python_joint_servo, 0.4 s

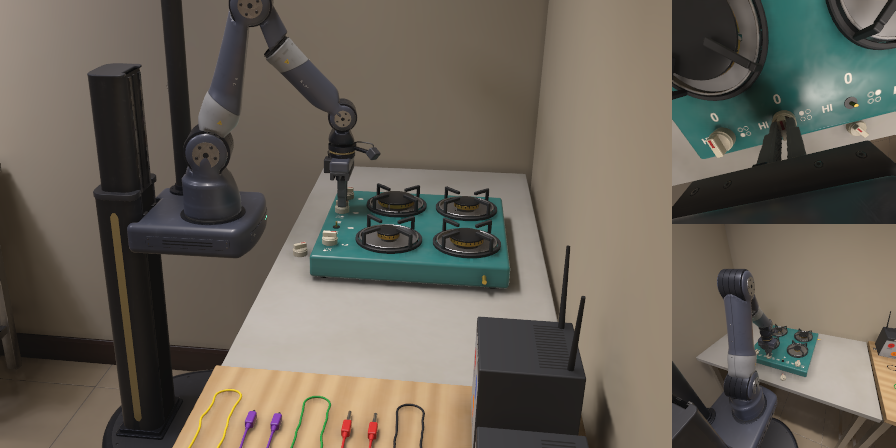R joints -10 24 113 0 43 10, 384 55 933, 0 0 -100, 0 -100 0, 10. Torso joints 521. Base. Camera 634 -1807 1650, -13 91 -38, 99 14 0
arm.servo_j([-0.167, 0.416, 1.970, 0.001, 0.754, 0.170])
arm.gripper.move(0.010)
torso.move(0.521)
base.move(0.000, 0.000, 0.000)

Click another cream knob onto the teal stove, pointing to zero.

arm.servo_j([-0.169, 0.415, 1.966, 0.000, 0.762, 0.172])
arm.gripper.move(0.021)
torso.move(0.522)
